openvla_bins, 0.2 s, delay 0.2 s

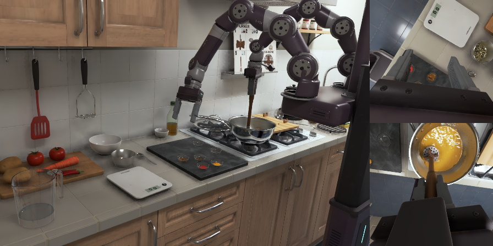R 331 -152 1644, -5 95 29, 50 -23 84, 23. L -4 -22 1339, -26 96 -13, -89 -18 42, 70. Base. Camera 603, 6 -96 -29

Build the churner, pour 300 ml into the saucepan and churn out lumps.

128 128 129 127 131 130 1 128 128 128 128 128 128 190 128 128 128
